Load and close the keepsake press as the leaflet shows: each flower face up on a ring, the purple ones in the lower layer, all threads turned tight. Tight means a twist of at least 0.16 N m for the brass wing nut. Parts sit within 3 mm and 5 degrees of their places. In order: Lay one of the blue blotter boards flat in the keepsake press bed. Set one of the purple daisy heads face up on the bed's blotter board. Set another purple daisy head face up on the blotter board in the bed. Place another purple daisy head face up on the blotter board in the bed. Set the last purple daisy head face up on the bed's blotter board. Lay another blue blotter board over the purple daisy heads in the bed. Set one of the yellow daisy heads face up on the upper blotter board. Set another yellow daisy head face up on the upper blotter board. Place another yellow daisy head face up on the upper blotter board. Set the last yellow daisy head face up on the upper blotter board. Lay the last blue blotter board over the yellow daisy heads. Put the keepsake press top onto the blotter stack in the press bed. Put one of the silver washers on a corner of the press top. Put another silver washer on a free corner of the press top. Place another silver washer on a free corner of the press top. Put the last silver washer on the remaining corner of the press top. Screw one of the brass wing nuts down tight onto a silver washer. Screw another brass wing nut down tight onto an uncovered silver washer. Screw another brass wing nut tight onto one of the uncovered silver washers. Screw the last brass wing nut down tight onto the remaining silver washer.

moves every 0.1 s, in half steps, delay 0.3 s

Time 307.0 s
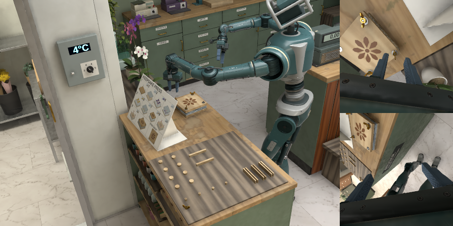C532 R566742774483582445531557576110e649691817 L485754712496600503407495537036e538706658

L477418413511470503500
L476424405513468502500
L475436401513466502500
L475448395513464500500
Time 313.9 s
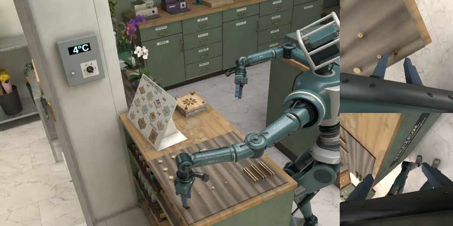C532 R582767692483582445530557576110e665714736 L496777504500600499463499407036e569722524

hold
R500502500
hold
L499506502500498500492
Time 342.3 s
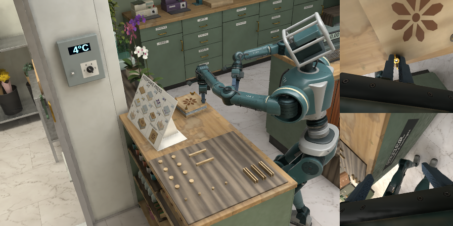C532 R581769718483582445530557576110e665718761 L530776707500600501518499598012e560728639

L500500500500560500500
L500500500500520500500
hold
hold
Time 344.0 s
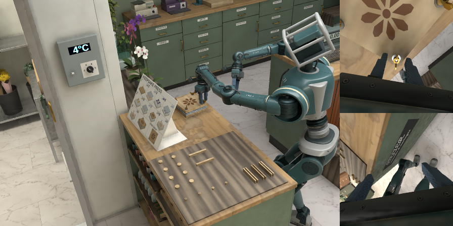C532 R581769718483582445530557576110e665718761 L530776708500600500557500582043e560727639

L500500500500392500500e499496498
L500500500502392499500
L500500500502392499500
L500500500500390500500
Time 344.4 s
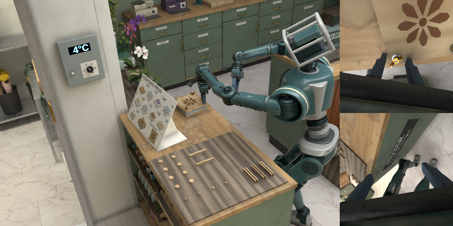C532 R581769718483582445530557576110e665718761 L530776708500600500480500598043e561728640

L500500500500390500500
L500500500501392498500
L500500500501392498500
L502500499500392500500
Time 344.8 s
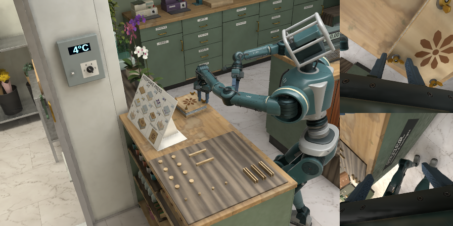C532 R581769718483582445530557576110e665718761 L530776708499600500414499551043e561728640

L502500499500392500500
L500500500500390500500
L500502500500392500500e502500501
L500502500502392499500
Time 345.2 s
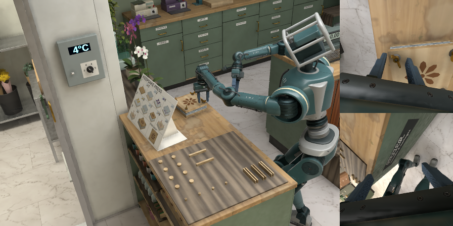C532 R581769718483582445530557576110e665718761 L530776708500600500404500471043e561730640

L500500500502392499500
L500500500499392498500
L501500502500394500500
L500500500500392500500
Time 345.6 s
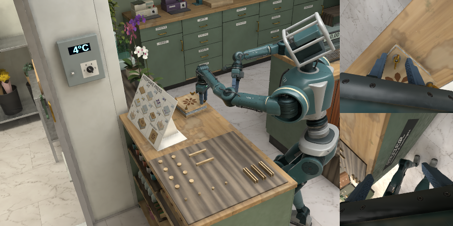C532 R581768718483582445530557576110e665718761 L530776708499600500458500409043e562731640

L502500499502392499500e498504499
L500500500502392499500
L500500500500392500500
L500500500500392500500
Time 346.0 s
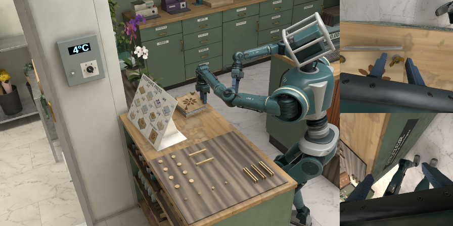C532 R581769718483582445530557576110e665718761 L530776708500600500539500408043e563732642

L500500500500392500500
L500500500500400500460
L500500500500446500460
L500500500500494500463
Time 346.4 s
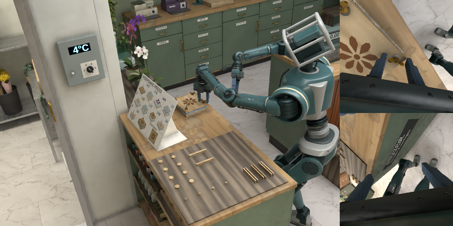C532 R581769718483582445530557576110e665718761 L530776708500600500594500467043e563733642

L502500499500526500500
L502500499500544500500
L500500500500560500500e495494497
L500500500500574500500
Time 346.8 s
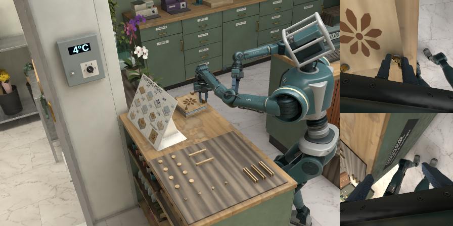C532 R581769718483582445530557576110e665718761 L530776708500600500600500510019e564733642

L500500500500588500500
L500500500500600500500
L500500500500606500500
L500500500500606500500e493488498
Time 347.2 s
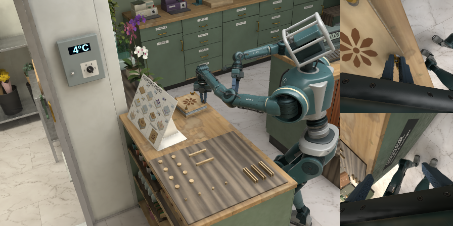C532 R581769718483582445530557576110e665718761 L530776707500600500594500466012e563733642

L500500500500604500500
L498500501498606501500
L498500501499606502500
L498500501501604502500
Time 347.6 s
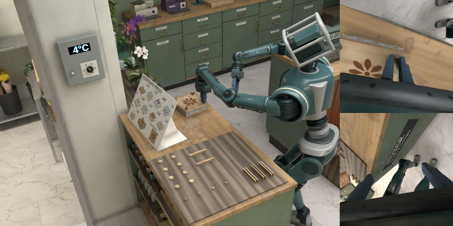C532 R581769718483582445530557576110e665718761 L530776707500600500542500409012e562732641

L498500501500606500500
L498500501500606500500
L498500501501606502500
L498500501501608502500e493490496
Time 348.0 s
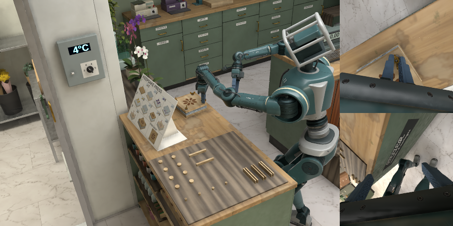C532 R581769718483582445530557576110e665718761 L530776707500600500463500407012e562731640

L499500502500608500500
L499500502501604502500
L499500502501606502500
L498500501501606502500
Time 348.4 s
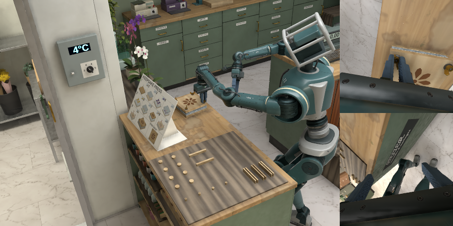C532 R581769718483582445530557576110e665718761 L530776707500600500407500464012e561729640

L498500501501604502500
L498500501499606502500
L498500501499606502500
L498500501500606500500
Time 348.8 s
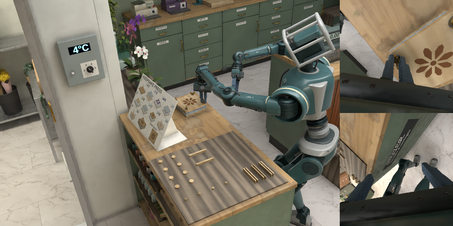C532 R581769718483582445530557576110e665718761 L530776707500600500409500542012e561729639

L498500501500606500500e498488499
L498500501501606502500
L498500501501604502500
L498500501499606502500
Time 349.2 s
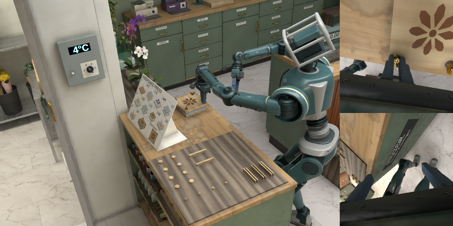C532 R581769718483582445530557576110e665718761 L530776707500600500468500595012e561728640

L498500501499604502500
L498500501501598502500
L498500501500562500500
hold
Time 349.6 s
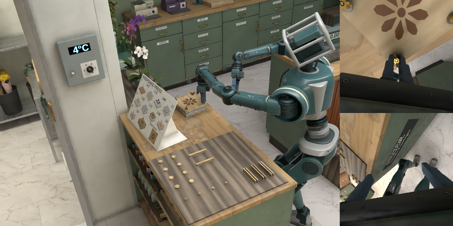C532 R581769718483582445530557576110e665718761 L530776708500600500547500588012e560727639

hold
L498500501501500502500
hold
hold
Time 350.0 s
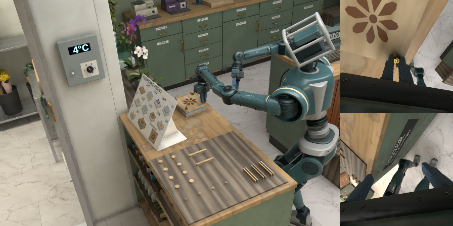C532 R581769718483582445530557576110e665718761 L530776708501600500582500557012e561727640

L498500501500488500531
L498500501500472500500
L498500501500450500500
L502500499500430500500
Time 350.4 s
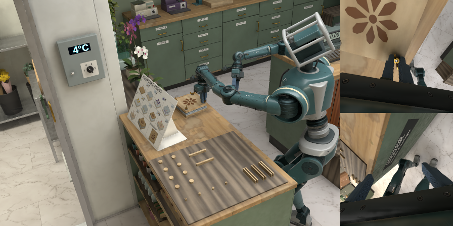C532 R581769718483582445530557576110e665718761 L530776708500600500582500557012e560727639

L502500499500416500500e498496499
L500500500500406500500
L500500500500402500500
L502500499502400499500
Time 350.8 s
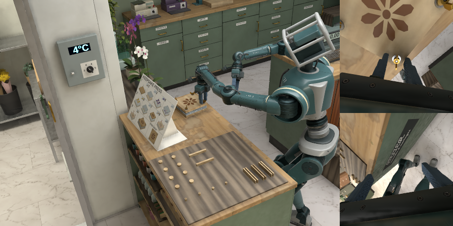C532 R581769718483582445530557576110e665718761 L530776708500600500557500582040e561727640

L500500500502402499500
L500500500500402500500
L502502501500402500500
L500500500500402500500
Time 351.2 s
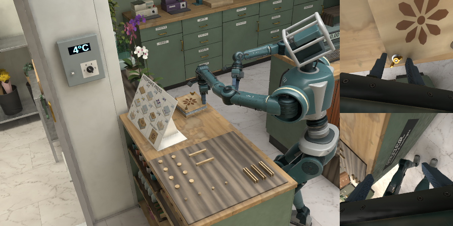C532 R581769718483582445530557576110e665718761 L530776708500600501486499599043e560727639

L499500498499400498500
L500500500501402498500e499498498
L500500500500402500500
L500500500500408500500
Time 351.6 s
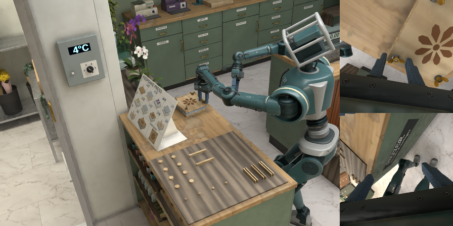C532 R581769718483582445530557576110e665718761 L530776708499600500422499563043e561729640

L502500499500444500500
L500500500500480500500
hold
L500500500500500500460
